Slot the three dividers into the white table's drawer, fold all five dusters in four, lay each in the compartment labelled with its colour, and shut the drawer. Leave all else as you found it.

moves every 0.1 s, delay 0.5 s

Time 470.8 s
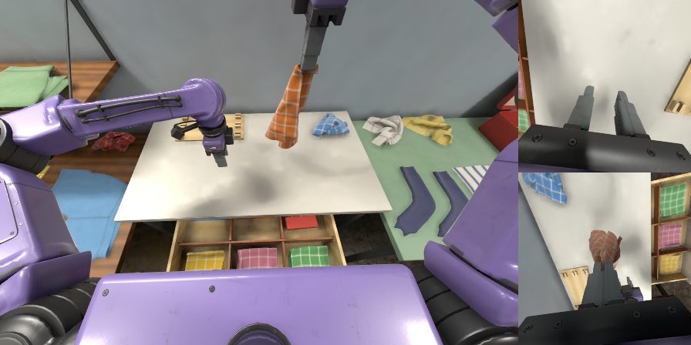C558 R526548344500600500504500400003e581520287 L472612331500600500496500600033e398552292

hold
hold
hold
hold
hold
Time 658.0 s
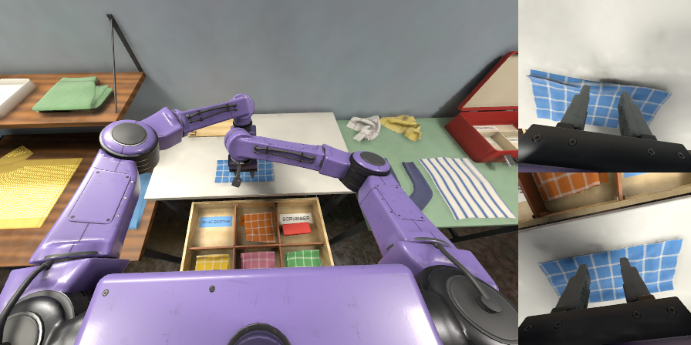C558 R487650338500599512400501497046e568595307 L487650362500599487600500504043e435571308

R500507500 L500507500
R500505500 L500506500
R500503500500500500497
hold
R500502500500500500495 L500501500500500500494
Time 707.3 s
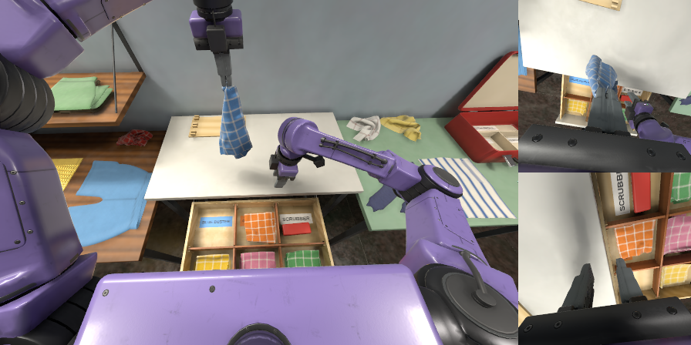C558 R517630322487599500504500400035e602593296 L481562354500600500600500507002e429524290

hold
hold
hold
hold
hold
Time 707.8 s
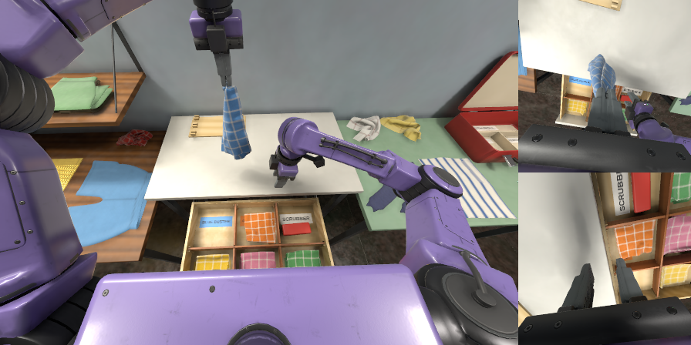C558 R517630322487599500504500400035e602593296 L481562354500600500600500507002e429524290

hold
hold
hold
hold
hold
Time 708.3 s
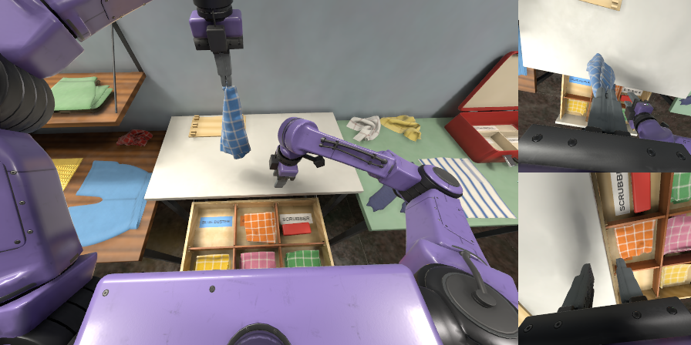C558 R517630322487599500504500400035e602593296 L481562354500600500600500507002e429524290

hold
hold
hold
hold
hold
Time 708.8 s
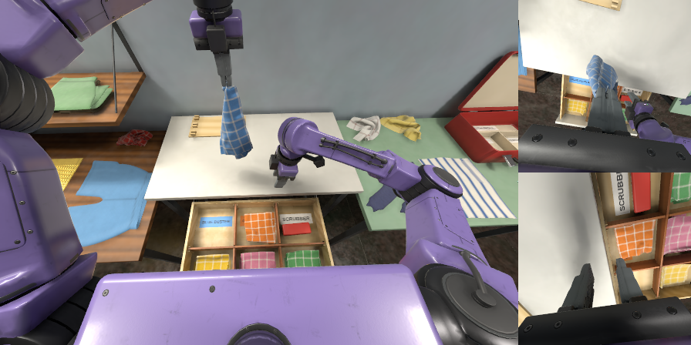C558 R517630322487599500504500400035e602593296 L481562354500600500600500507002e429524290

hold
hold
hold
hold
hold
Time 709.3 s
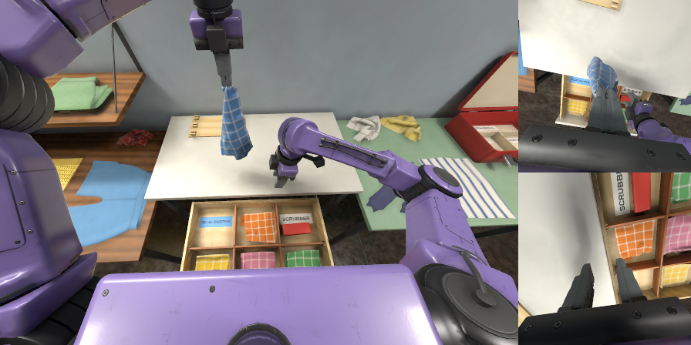C558 R517630322487599500504500400035e602593296 L481562354500600500600500507002e429524290

hold
hold
hold
hold
hold
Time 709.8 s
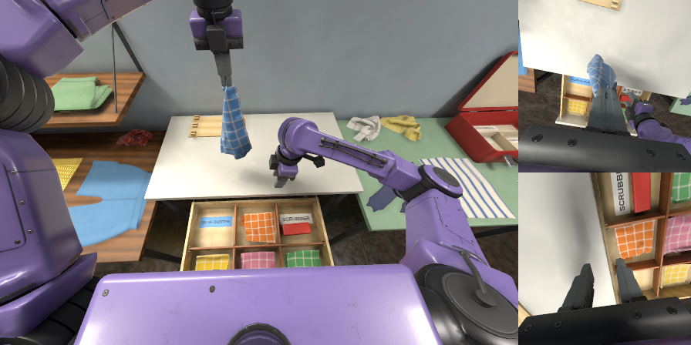C558 R517630322487599500504500400035e602593296 L481562354500600500600500507002e429524290

hold
hold
hold
hold
hold
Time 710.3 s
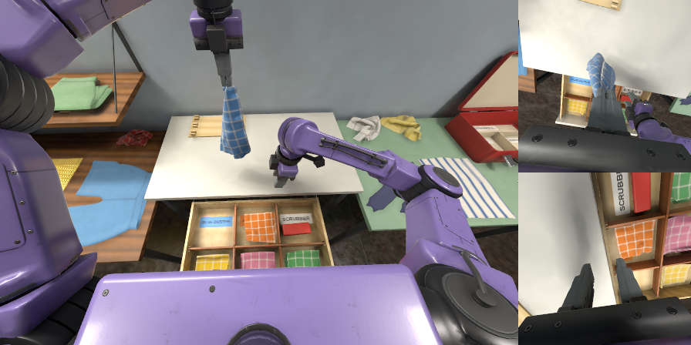C558 R517630322487599500504500400035e602593296 L481562354500600500600500507002e429524290

hold
hold
hold
hold
hold
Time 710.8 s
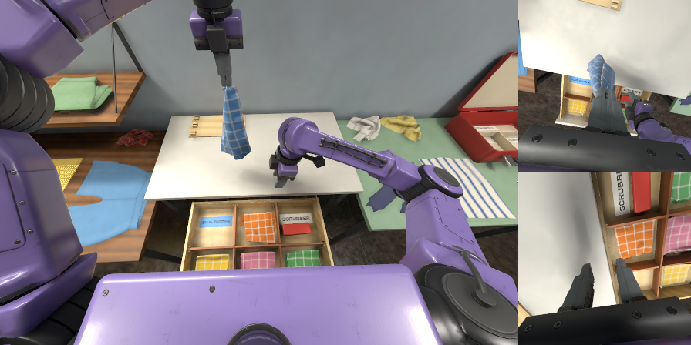C558 R517630322487599500504500400035e602593296 L481562354500600500600500507002e429524290

hold
hold
hold
hold
hold
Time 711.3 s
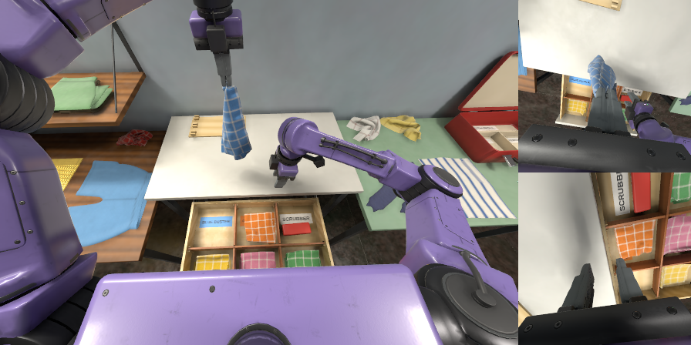C558 R517630322487599500504500400035e602593296 L481562354500600500600500507002e429524290

hold
hold
hold
hold
hold
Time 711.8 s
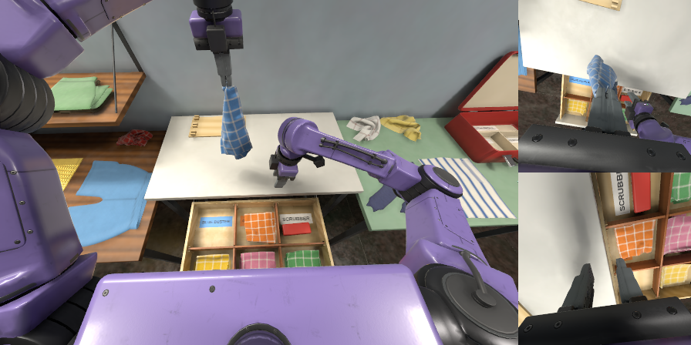C558 R517630322487599500504500400035e602593296 L481562354500600500600500507002e429524290

hold
hold
hold
hold
hold
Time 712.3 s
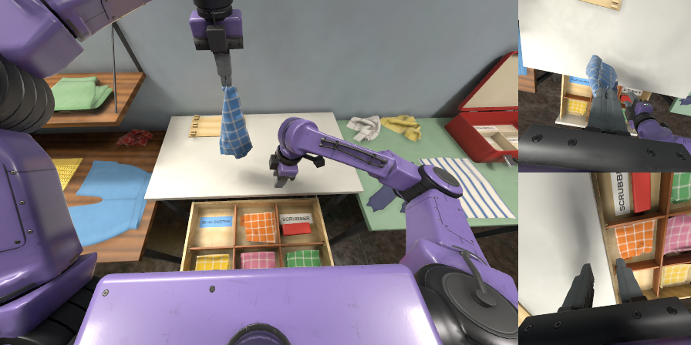C558 R517630322487599500504500400035e602593296 L481562354500600500600500507002e429524290

hold
hold
hold
hold
hold
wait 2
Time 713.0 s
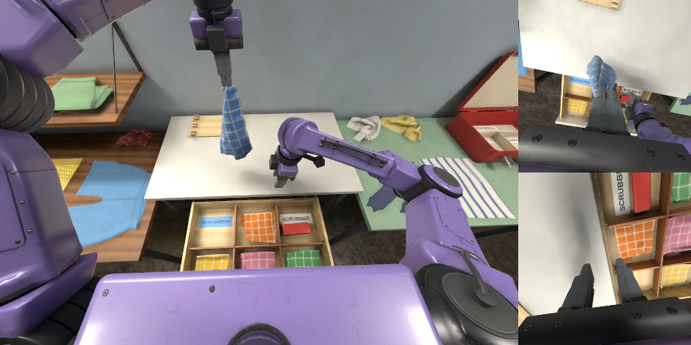C558 R517630322487599500504500400035e602593296 L481562354500600500600500507002e429524290

hold
hold
hold
hold
R500500500500500501495 L500500500500494500500
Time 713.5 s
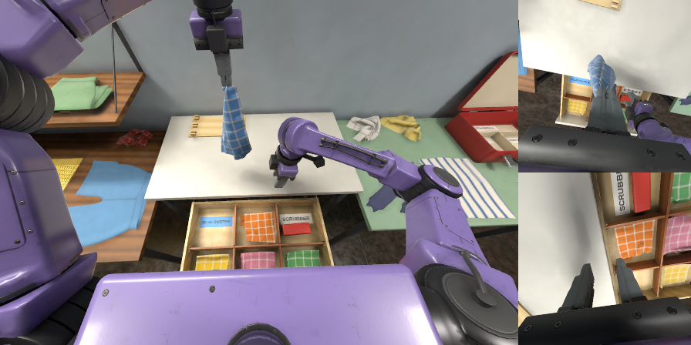C558 R517630322487599500504500400035e602593296 L481562354500600500600500507002e429524290

L500500500500488500500
R500499500501501502500 L500500500500483500500
R499498501501502502500 L500500500500480500500
R498497502501502503500 L500500500500479500500
R498497502501502504500 L500500500500478500500
R497497503502503506500 L500499499500478500500
R497496503502503506500 L500500500500478500500
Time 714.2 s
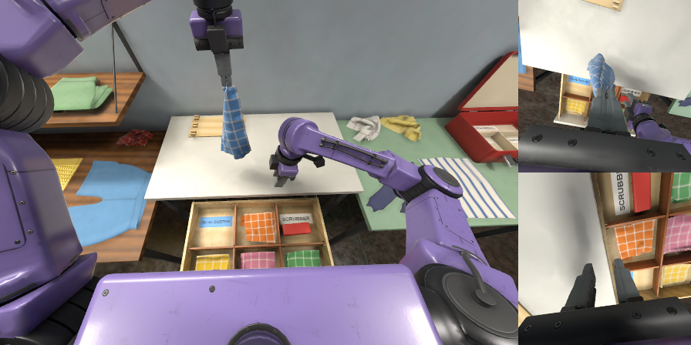C558 R517630322486599499504500400030e602593295 L481563354500600500599500513002e430524289

R497496503503504507500e506508492 L500500499500478500500
R497495503503504508500e506509491 L500500500500477500500
R496495504503504509500 L499500500500477500500
R496494504503504509500 L500500500500476500500
R495494504503505510500 L500499500500476500500
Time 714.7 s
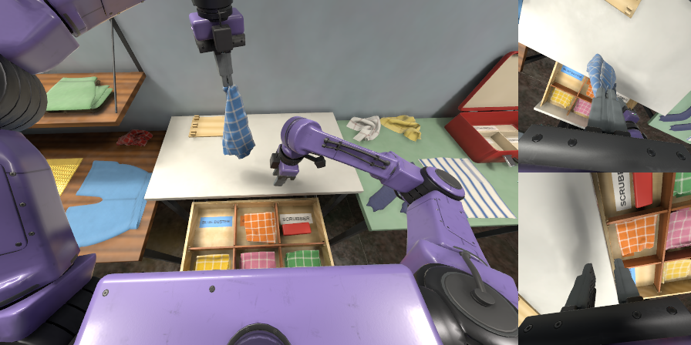C558 R517629322482598501501502400030e603594294 L481563354500600500592500538002e431522288

R495494505503505511500 L500499500500476500500
R495494505503506511500 L500499500500475500500
R495493506504506512500 L500500500500475500500e504497497
R494492505504506512500 L500500499500475500500
R494492506504506512500 L500500499500475500500
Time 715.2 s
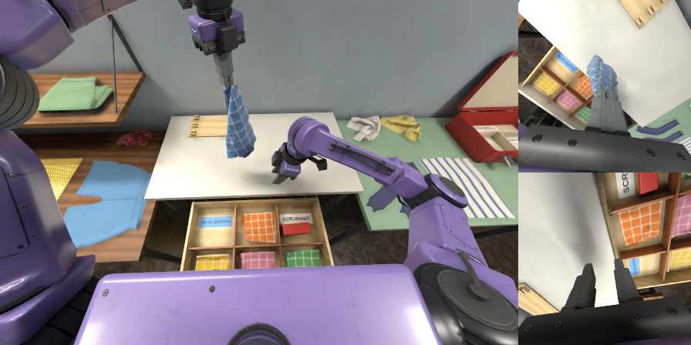C558 R515627324471596507495505400030e606597291 L481563354500600500575500567002e433519286

R494492506504506513500e512500487 L500500500500475500500
R494493506504507513500e513498487 L500500500500474500500
R494492506505507514500e514494487 L500500500500474500500
R494492506505507514500e514494487 L500499500500474500500
R494491506505507514500e513495487 L500500499500474500500
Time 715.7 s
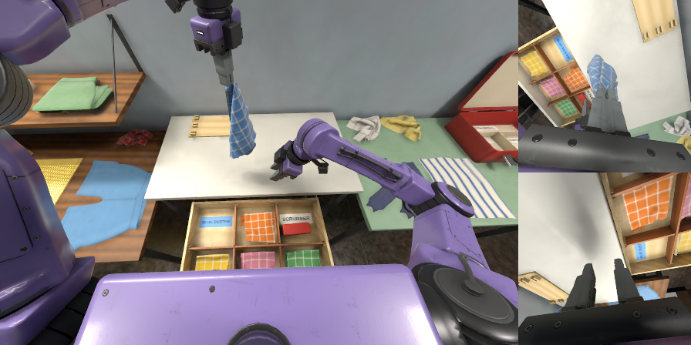C558 R513625326459590513487508401030e609599287 L481562354500600500551500586002e435518285

R494491506505507514500e513494487 L500499500500474500500
R493492506504507514500e512494488 L500500500500474500500
R493492506504507514500 L500500500500474500500
R494492506504507514500 L500500500500474500500
R494491506505507514500 L499500500500474500500
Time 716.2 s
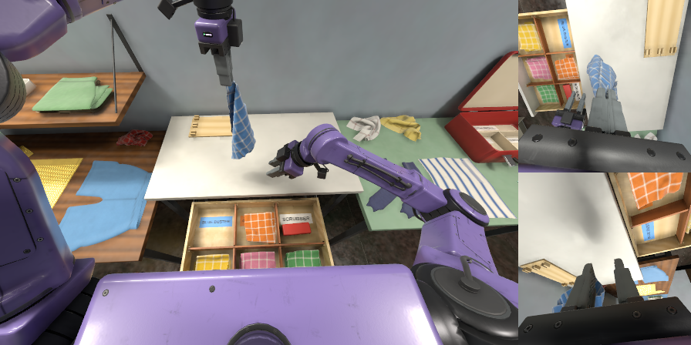C558 R511622328446581522477511403030e614599282 L481563354500600500519500598002e437516283

R494492507505507514500 L500499500500474500500
R493492506505506514500e506502489 L500499500500474500500
R493492506504506513500e506499492 L500500500500474500500
R494492506504506513500 L500500500500475500500
R494492506504506512500 L500500500500475500500
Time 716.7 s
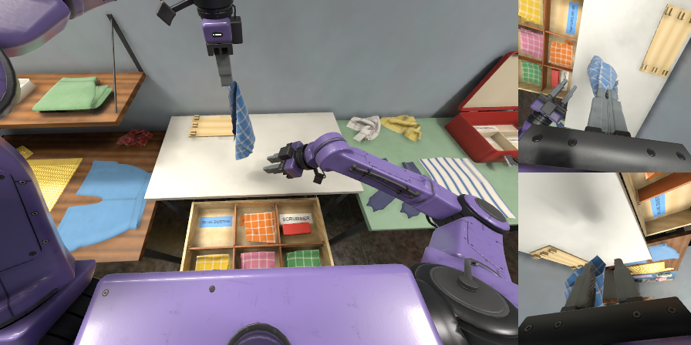C558 R508619330435569532466511407030e618597277 L481563354500600500484500599002e440515281

R494492506504506512500 L500500500500475500500
R495493505504506512500 L499500500500475500500
R495493505504506512500 L500500499500475500500
R495494504504506511500 L500500499500476500500
R495494504504505510500 L500499500500476500500
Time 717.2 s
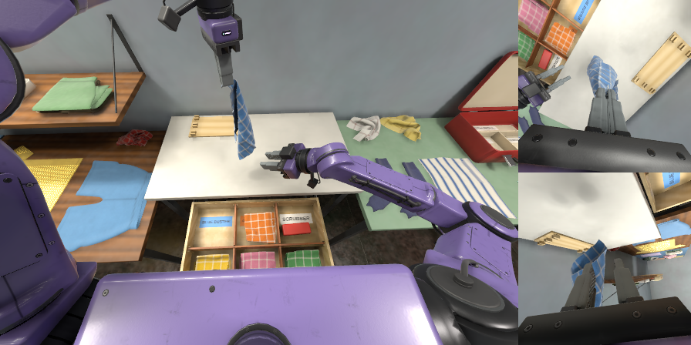C558 R505615333426552543455509411030e621598273 L481563354500600500449500586002e443513279

R495494504503505510500 L500499500500476500500
R496495504503505509500 L500500500500476500500
R497495504503505509500 L500500500500477500500
R497495504502504508500 L499500500500477500500
R497495503502503507500 L499500500500478500500
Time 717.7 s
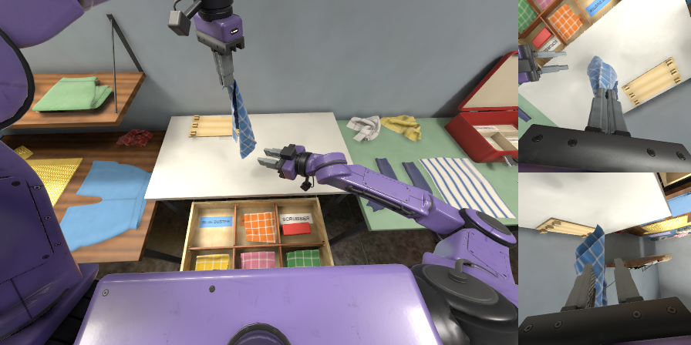C558 R504613335423540550447506415030e621601271 L481563354500600500425500567002e446513278

R497496503502503505500 L500500500500479500500
L500500500500485500500
R499499501501501502500
hold
hold
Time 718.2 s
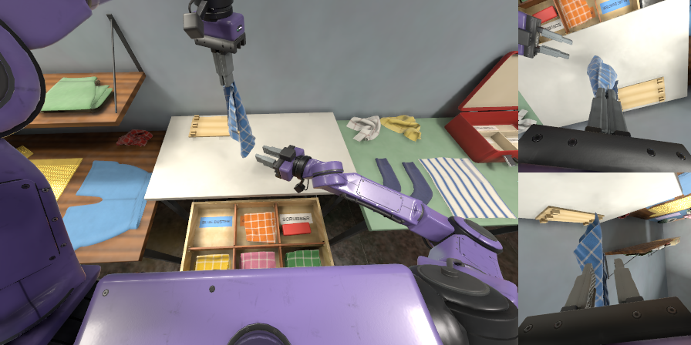C558 R502611337422527557441502419030e618608267 L481562354500600500407500537002e449512277

hold
hold
hold
R499499500500501501500 L500500500500493500500
R499499501501501502500 L500500500500487500500
